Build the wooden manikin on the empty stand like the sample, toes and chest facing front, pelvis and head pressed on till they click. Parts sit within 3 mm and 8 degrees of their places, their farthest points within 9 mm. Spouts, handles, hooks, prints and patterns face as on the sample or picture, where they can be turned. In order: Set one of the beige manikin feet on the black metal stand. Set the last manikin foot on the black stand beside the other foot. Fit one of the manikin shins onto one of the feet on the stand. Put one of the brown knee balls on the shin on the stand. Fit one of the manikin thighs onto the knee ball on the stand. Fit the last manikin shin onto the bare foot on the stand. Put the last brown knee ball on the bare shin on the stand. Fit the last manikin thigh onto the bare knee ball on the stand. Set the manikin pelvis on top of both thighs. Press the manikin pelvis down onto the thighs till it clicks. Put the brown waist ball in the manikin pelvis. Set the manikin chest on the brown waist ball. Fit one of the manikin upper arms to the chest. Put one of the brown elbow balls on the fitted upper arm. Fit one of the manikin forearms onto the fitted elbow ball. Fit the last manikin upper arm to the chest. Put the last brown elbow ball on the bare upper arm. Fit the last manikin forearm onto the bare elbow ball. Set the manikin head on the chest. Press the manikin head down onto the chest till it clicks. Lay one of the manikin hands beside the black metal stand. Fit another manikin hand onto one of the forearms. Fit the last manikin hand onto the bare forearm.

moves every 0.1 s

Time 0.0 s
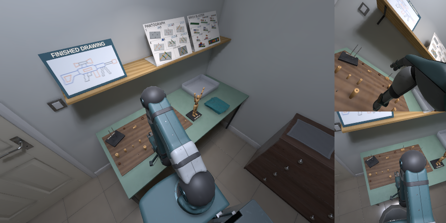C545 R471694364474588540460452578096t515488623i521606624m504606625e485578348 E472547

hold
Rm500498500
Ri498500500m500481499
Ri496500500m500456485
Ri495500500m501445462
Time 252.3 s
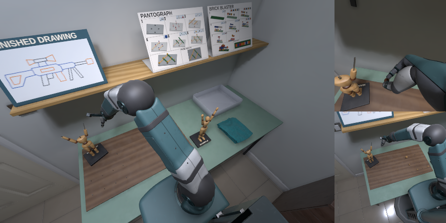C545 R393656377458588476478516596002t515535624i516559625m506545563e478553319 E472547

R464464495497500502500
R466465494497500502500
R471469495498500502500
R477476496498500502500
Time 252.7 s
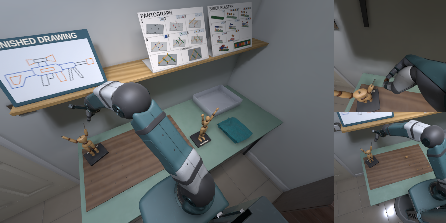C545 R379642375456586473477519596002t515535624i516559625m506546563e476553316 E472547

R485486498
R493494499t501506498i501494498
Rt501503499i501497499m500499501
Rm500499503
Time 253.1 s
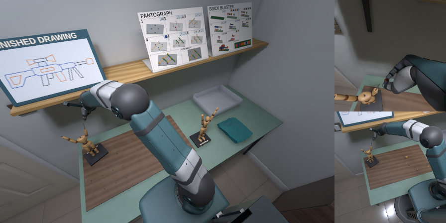C545 R376639375456585472477519595003t515534624i516560625m506545563e474553316 E472547

Ri500496499
R498502498m500499503
R493503494500499501500
R492505493
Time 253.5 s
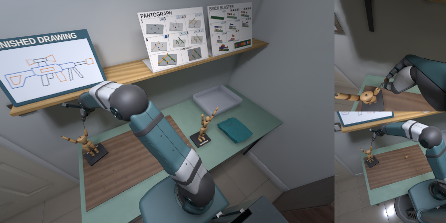C545 R374640373455585472476519595002t516534624i516560625m506544566e474554315 E472547

R493506494
R496506497500500501500
R498504499
R500503499
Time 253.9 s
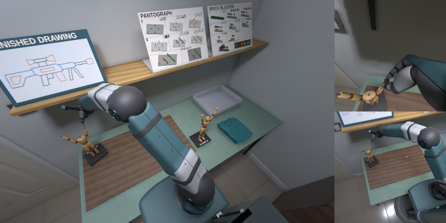C545 R373642372454584472476519595002t516534624i516560625m506544566e472555315 E472547

R500502499
R500503499
R499503499
R499503499
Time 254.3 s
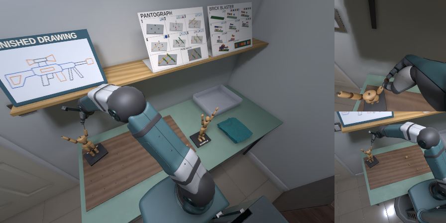C545 R373643372454584471476519595002t516534624i516560625m506544566e472555316 E472547

R499503500
R500502500
hold
hold
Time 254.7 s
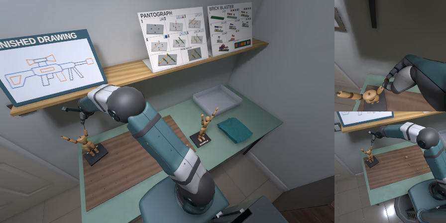C545 R373644372454584471476519595002t516534624i516560625m506544566e472556316 E472547

R499507498501499500500
R497515496501498500500
R496522495501498500500
R496524495
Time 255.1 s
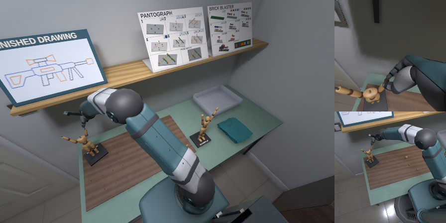C545 R371651370455585471474518595002t516534624i516560625m506544566e470558316 E472547

R497521495500499500500
R497514496
R499508498
hold
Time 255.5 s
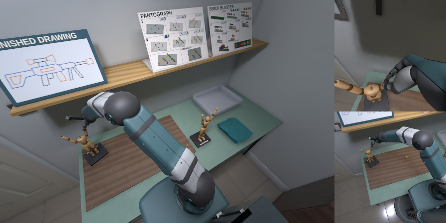C545 R370656369455585471473518595002t516534624i516560625m506544566e467561317 E472547

Rt499503500
hold
Ri501497499
Rt500501499i500499500
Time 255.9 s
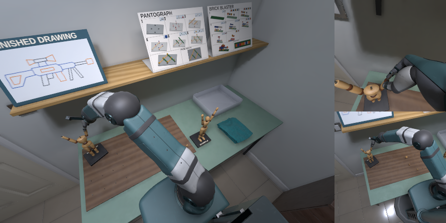C545 R371656369455585471473518595003t515534624i516560625m506544567e467561317 E472547

Rt501499499i500501500
Rt501497499i499503500
Rt501495500i500505500
Rt500494501i499506500m500500502
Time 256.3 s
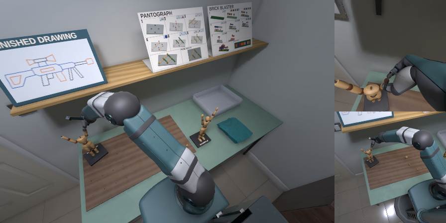C545 R371656369455585471473518595007t516531624i515563625m506544567e467561317 E472547

Rt500496501i500504500
Rm500500502
Rt500499500m500500502
Rm500500502
R501499501m500500502
R507494505500501500500m500500502
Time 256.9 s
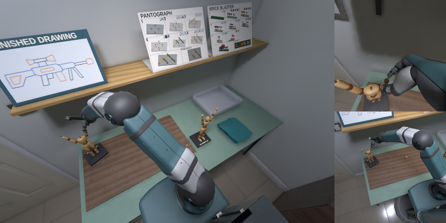C545 R371656369455585471473518595013t515527624i515567626m507543570e467561317 E472547

R517489508500502500500m500500502
R530492507501502500500m500500502
R541499503502501499500m500500502
R550504501503501498500m500500502
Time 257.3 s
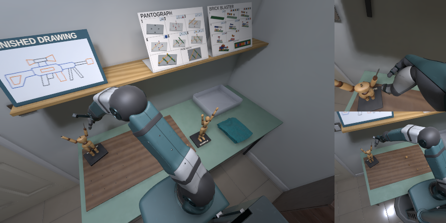C545 R382654372455585474476516596013t515527624i515567626m507543573e474554316 E472547

R554506501504500498500
R556508501504501497500
R556509501503501497500
R555512500503502497500
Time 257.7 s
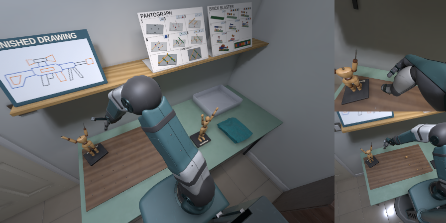C545 R405657372457588479477512597013t515527624i515567626m507543574e484546315 E472547

R554515501503502497500
R553519501503502497500
R552522501503503497500
R550527501502503497500
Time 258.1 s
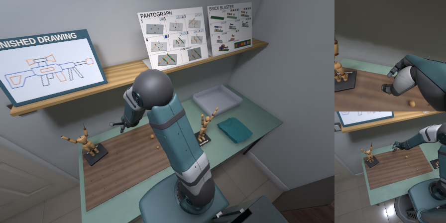C545 R428665372460590485481508598013t515527624i515567626m507543574e491543316 E472547

R548531501502504497500
R546535501502504497500
R543537502502504497500
R541539502502504497500
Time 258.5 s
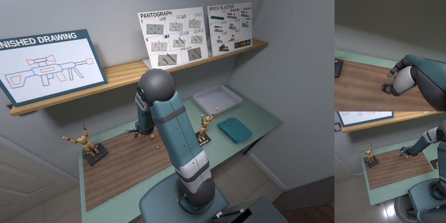C545 R447679372463592490487505599013t515527624i515567626m507543574e492548325 E472547

R540541501502504497500
R540542501502504497500
R539541501502505497500
R540541501502505498500
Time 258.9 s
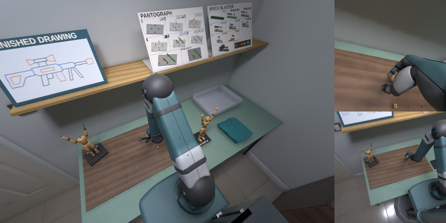C545 R464697373466594495494503600013t515527624i515567626m507543574e491560339 E472547

R539541501502506497500
R538540501502506497500
R536538500501505497500
R530531500501505498500
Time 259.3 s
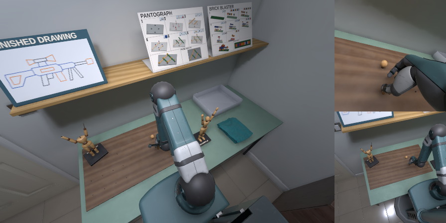C545 R479714373469595500502501600013t515527624i515567626m507543574e495577352 E472547

R523523500501504498500
R514512501
R506504501
hold
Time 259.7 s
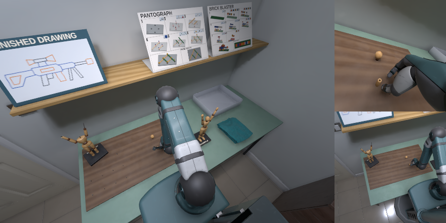C545 R485720373471596501505500600013t515527624i515567626m507543574e498584357 E472547

hold
R495505498500499500500
R490510496500497500500
R488512496500497500500
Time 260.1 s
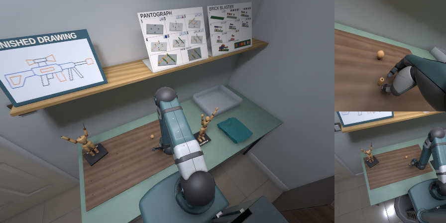C545 R484722372471596501504500600013t515527624i515567626m507543574e496586357 E472547

R490510497500497500500
R494506497
hold
hold
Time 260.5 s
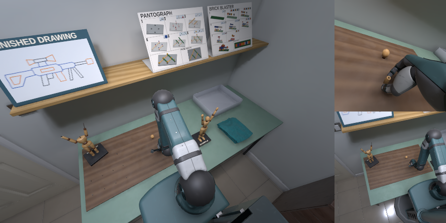C545 R481725371471596500500500600013t515527624i515567626m507543574e494589357 E472547

hold
Rt500505500i500495500
hold
Rt500505500i500495500
Rt500504500i501494500
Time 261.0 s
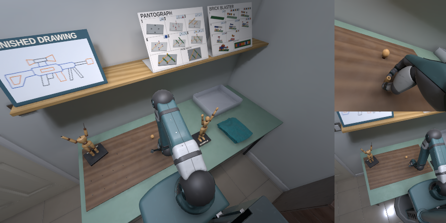C545 R481725371471596500500500600005t515532624i516562626m507543574e494589357 E472547

Rt500504500i501494500
Rt500504500i501494500
Rt500502499i500497499
Rt500506498i500494497m500500499
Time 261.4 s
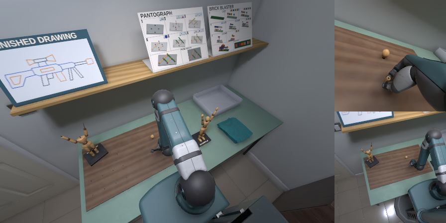C545 R481725371471596500500500600002t515533625i516559626m507543574e494589357 E472547

Rt500510497i501490496m500500497
Rt501510497i502490496
R500495500i502490497m500500497
R500485500t502510497m500500497
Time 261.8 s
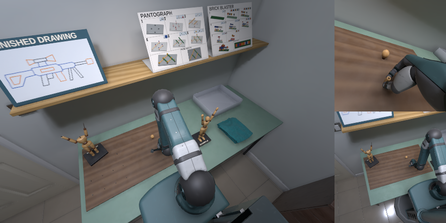C546 R481725371471596500500500600001t515534624i516558625m507543571e494588357 E472547

R494476500500499501500m500500497
R484471501500497501500m500500497
R473469501499496502500
R463468502498495503500m500500497
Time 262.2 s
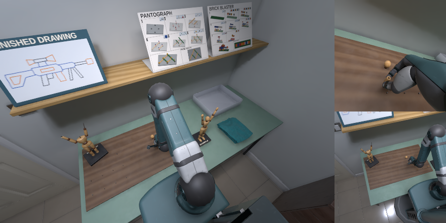C545 R473711372469595498496501600001t515534624i516558626m507544567e492576351 E472547

R457467502498494503500
R455466502498494503500m500500497
R455466501498494503500
R455466501498495503500
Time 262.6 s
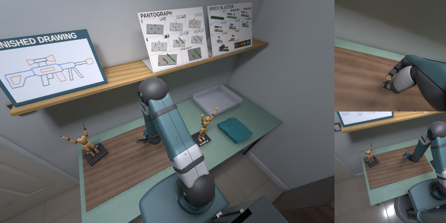C545 R454697372465594493488503599001t515534624i516558626m507544564e487562338 E472547

R455466501498496503500m500501498
R455466502497496503500
R455466502498496503500
R455465501498497503500
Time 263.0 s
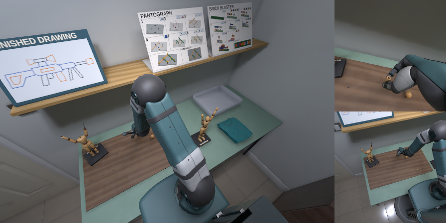C545 R435682373462592488482506598002t515534624i516558626m507545562e485553327 E472547

R455466501497497503500
R455466501497497502500
R455466501497498502500
R455466501497498503500
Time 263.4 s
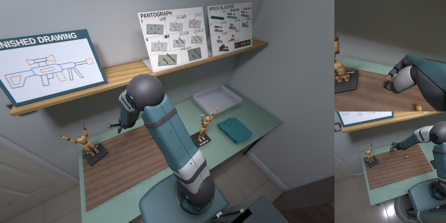C545 R416668374460590482478510597002t515534624i516558626m507545562e484549320 E472547

R455466502498498503500
R456466502498499503500
R456466501497499503500
R456466501497499502500
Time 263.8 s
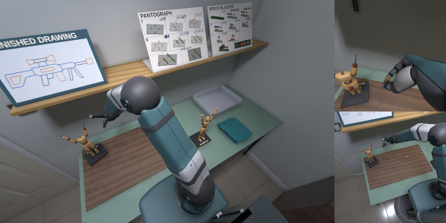C545 R397653374457588478476512596002t515534624i516558626m507545562e482548316 E472547

R456467501497499502500
R458468501497500502500
R463472501498500502500
R471478501499500502500
